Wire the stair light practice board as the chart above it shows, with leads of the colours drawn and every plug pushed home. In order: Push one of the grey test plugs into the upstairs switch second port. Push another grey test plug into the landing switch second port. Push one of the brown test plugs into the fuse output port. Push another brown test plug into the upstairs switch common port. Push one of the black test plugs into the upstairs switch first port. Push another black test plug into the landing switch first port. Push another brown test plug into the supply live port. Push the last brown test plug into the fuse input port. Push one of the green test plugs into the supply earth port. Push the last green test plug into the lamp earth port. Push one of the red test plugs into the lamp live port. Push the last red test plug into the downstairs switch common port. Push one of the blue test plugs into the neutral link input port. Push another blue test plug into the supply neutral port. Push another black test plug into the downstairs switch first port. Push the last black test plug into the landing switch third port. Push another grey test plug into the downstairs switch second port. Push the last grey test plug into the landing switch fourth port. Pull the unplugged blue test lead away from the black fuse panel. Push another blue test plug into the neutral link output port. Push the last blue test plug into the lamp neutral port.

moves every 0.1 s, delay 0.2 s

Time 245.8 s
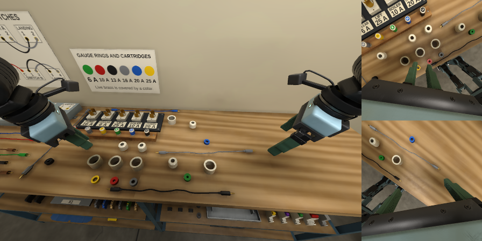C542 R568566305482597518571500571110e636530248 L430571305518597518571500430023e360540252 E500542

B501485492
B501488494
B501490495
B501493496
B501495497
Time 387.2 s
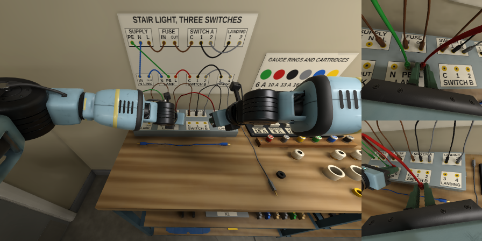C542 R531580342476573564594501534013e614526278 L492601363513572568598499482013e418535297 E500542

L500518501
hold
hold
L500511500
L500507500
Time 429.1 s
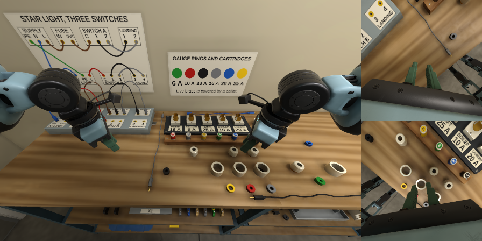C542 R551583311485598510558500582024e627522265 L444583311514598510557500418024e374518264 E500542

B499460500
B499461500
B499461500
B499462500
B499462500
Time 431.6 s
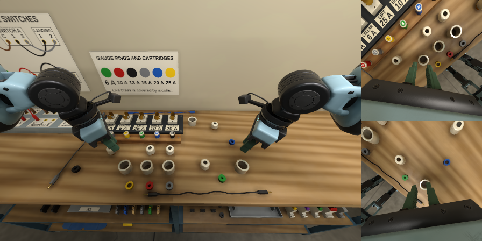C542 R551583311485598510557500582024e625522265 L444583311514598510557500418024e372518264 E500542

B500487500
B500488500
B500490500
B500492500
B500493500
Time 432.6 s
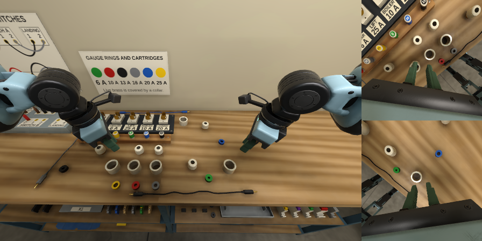C542 R551583311485598510557500582024e624522265 L444583311514598510557500418024e371518264 E500542

hold
hold
R502501497500498500500 L502501498500501502500
R503502494500496499500 L504502496499502504500
R505503490500492499500 L507503493498505507500
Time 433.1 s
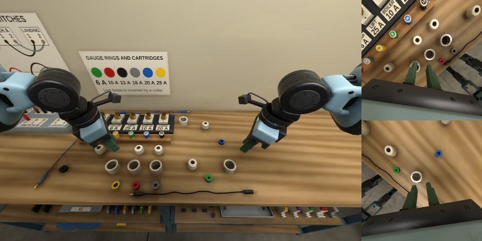C542 R551583311485598510557500582024e625523265 L444583311514599510557500418024e372518264 E500542

R507504486499489499500 L510504490497506509500
R509505482499486498500 L512505487497508512500
R511506478499484498500 L514505486496509514500
R512506477499483498500 L515506485496510515500
R512506477499483498500 L515506485496510515500
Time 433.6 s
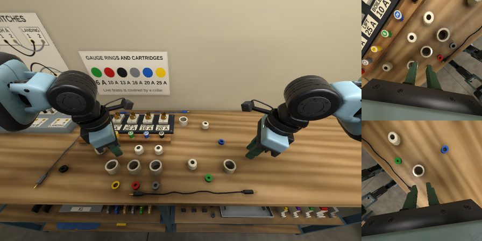C542 R555585303487599507540499591024e629525260 L449585306498600505547505412024e383513273 E500542

R512506477500483497500 L515506485496510515500e540487521
R511506478500483497500 L515505486496510515500e543489520
R510505480499485498500 L515504486496510515500e544491518
R509505484499488498500 L515505486496510515500
R506504489499491499500 L515505486496509515500
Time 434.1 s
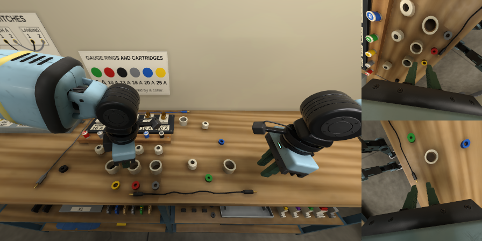C542 R561588291490599502510499600024e634529252 L457588298471596501528509404024e404507284 E500542

R504502493499494499500 L516505486496509515500
R502501496 L516504486496510514500
R500500499500499500500 L515504486496510514500
R500500500 L515504486496510515500
L515506487496509515500
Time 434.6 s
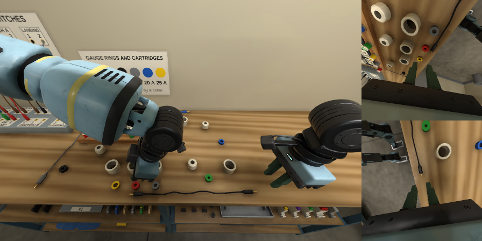C542 R564590287491600500498500600024e636530250 L465590290446584502507507401024e429508291 E500542

L514511489497508512500
L511516492497507509500e536513501
L507520495498505507500
L504521497499502504500
L501519498
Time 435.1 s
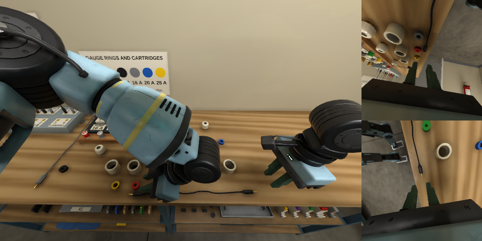C542 R564590287491600500497500600024e636530250 L472596285429570507491501400024e450514292 E500542

L500514500
L500507500
hold
hold
hold
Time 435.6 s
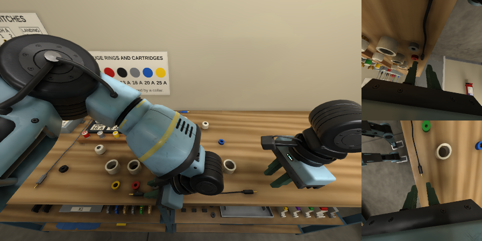C542 R564590287491600500497500600024e636530250 L473603284427568507491500400024e453519293 E500542

hold
L496504500500499500496
L491509501500496500500
L485515502500494500500
L482518502500493500500
L482517501500494500500
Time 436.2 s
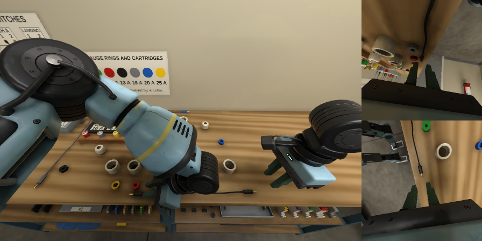C542 R564590287491600500497500600024e636530250 L469607284427568503496500400020e450521295 E500542

L485515500
L490510500500499500500
L494506500
L497503500
hold
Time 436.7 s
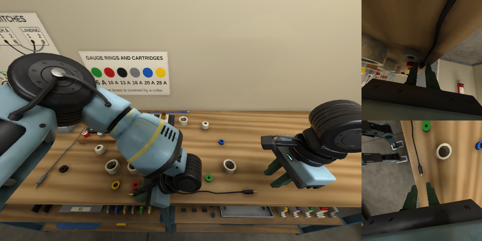C542 R564590287491600500497500600024e636530250 L463614285427568499501500400020e446525296 E500542

hold
L498502500500500500481
hold
hold
hold
L499500500
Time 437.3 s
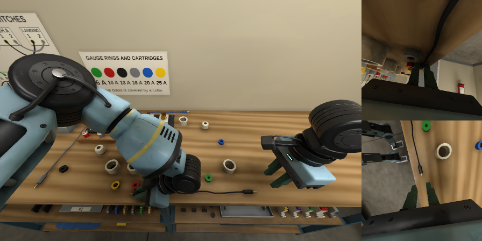C542 R564590287491600500497500600024e636530250 L462614285427568500501500400013e445525296 E500542

L499497500e500495499
R499500500500500499500 L500494500500500498500e497491499
R498500500500500497500 L502491499500500496500
R496501500501500494500e490488514 L502490500500500493500
R494503500501500491500e487486520 L502490500500500489500
R492503500500500488500 L504492500500500486500
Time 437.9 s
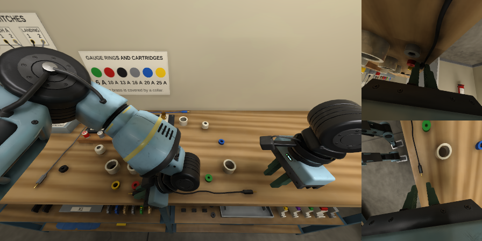C542 R563590287494600500498500600024e634528253 L463611285430571499501500400013e442521296 E500542

R490504499500500485500 L505494500500499484500
R489504500501500483500 L505495500500499482500
R489504500501500482500 L505495500500500482500
R489503500500500482500 L505495500500500482500
R489503500500500482500 L506495500500500482500e464496492
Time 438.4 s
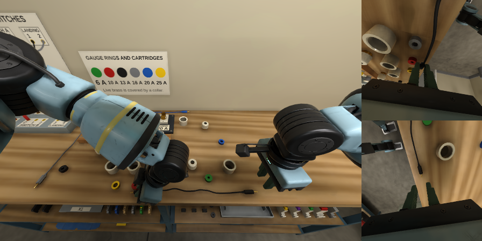C542 R558592287520598501497499600024e618520272 L465607285452588499502500400013e425516294 E500542

R489503500500500483500 L506494500501500482500e464496490
R488503499501500483500e450492527 L506494500501500482500e463500489
R488503499501500483500e449493524 L505494500500500483500e464503488
R488502500500500483500e449498520 L505495501500500485500
R489505500500500484500 L504496500500500488500
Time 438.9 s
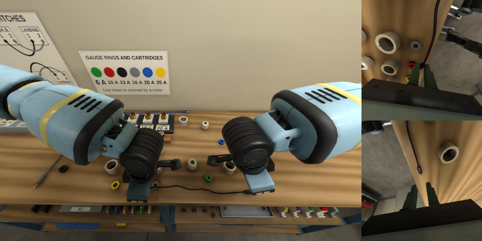C542 R552593286551586502497499600024e592515287 L468604285484599500502500400013e406515289 E500542

R491509500500500486500 L503498500500500492500
R493513500500500489500 L502499500500500496500
R495516500500500492500
R497516500500500496500 L500499500
R499513500
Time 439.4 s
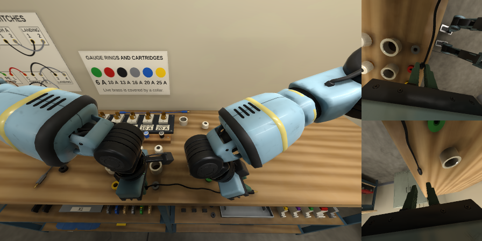C542 R547598286571570501498500600024e572521295 L470602285500600500501500400013e398517286 E500542

R500509500
hold
hold
hold
hold
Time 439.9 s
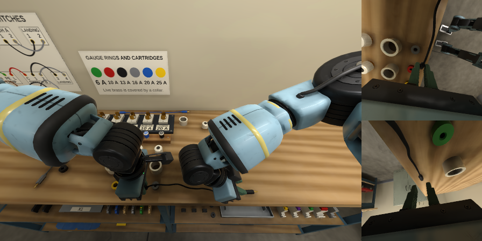C542 R546603286573569501498500600024e570524296 L470602285500600500501500400013e398517286 E500542

hold
R504504500500500500496
R508509500500499499500
R514515499
R518518499500499500500
R518517500
R515514500
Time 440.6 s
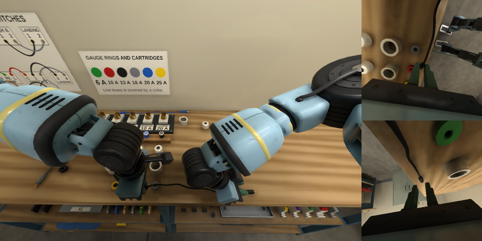C542 R551607286573568502497500600020e574527296 L470602285500600500501500400013e398517286 E500542

R510510500
R506506501
R503503501
hold
hold
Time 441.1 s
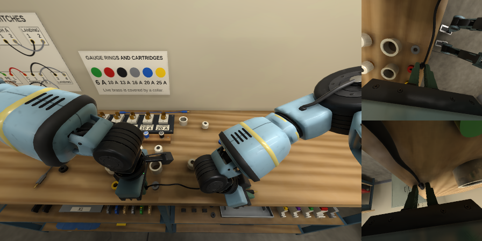C542 R557613286573568502496500600019e577529296 L470602285500600500501500400013e398517286 E500542

R501502500500500500481
hold
hold
hold
R501501499
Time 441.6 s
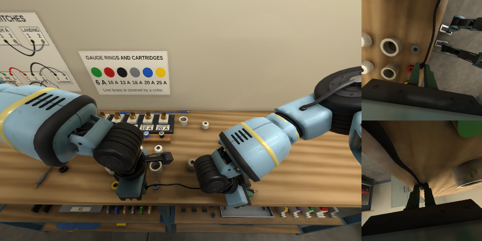C542 R557613287573568503496500600013e577529296 L470602285500600500501500400013e398517286 E500542

R501498499
R500494499
R498488500
R496484500 L500500500
R497485500e499486498
R498490500
R499495500
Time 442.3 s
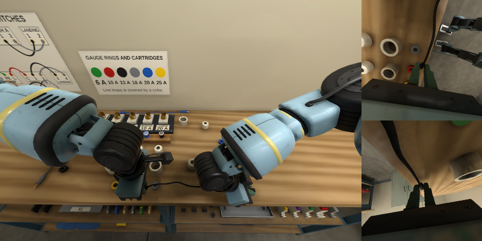C542 R556607286573568503496500600013e577525295 L470602285500600500501500400013e398517286 E500542

hold
hold
hold
R499496500 L501497500
R497491500501501501500 L501493501500499499500
R496487502502502504500 L501490502501498498500
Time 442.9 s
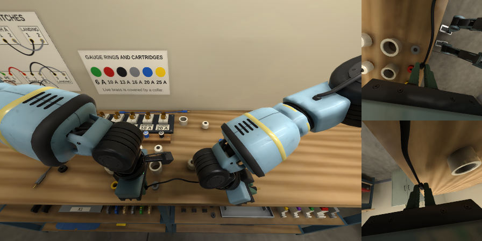C542 R555605286573568503496500600013e577523294 L470601284500600500501500400013e398517285 E500542

R495485504503504506500 L501490503501497498500
R494486506505505509500 L501489505502496497500
R493488507506507511500 L501488507502494496500
R493489509507508512500 L500487508503493495500
R493491510507508514500 L498488509504491495500
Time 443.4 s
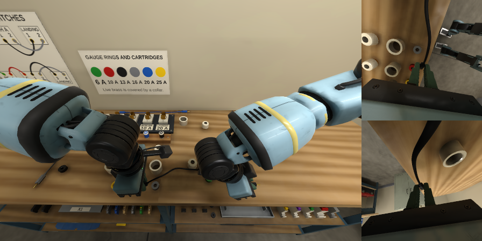C542 R553598288565576503503494600013e584517291 L470596286504600502507502400013e395515283 E500542

R494492510508508514500 L497489510504490494500e486495489
R494493510508509514500 L498491511504490493500
R493493510508509514500 L497492512504490493500
R493493510507508514500 L496493512504489493500
R493491510508508514500 L496490513504489493500
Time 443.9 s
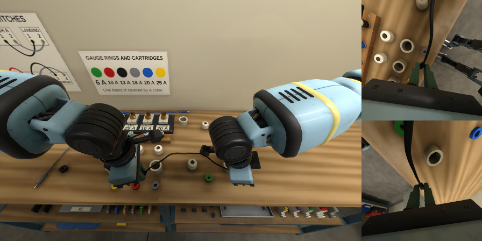C542 R549594294545589505522483596013e596515285 L469591292514598511524507403013e387515278 E500542

R493491510508508515500 L497490512504490492500
R493491511508508515500 L497491512505490493500
R494491511508509514500 L496491512505489493500
R494491511508509514500e518499486 L496491512504489493500
R493491511507508514500e517501487 L496491512504490493500
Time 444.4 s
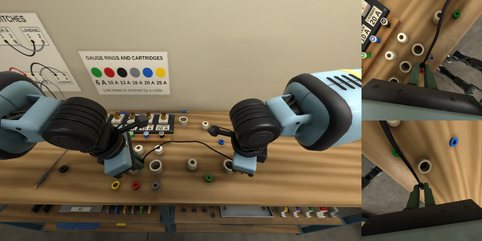C542 R545589299521597514541478588013e608516278 L467586298524595522544510411013e379516272 E500542

R493491511507508514500 L496491512505490493500
R494491511508509514500 L496491513505489493500
R494490511508509514500 L496491512504489493500
R494490511508508514500 L496491512504489493500
R493490512508508514500 L495491512504489492500e492503491
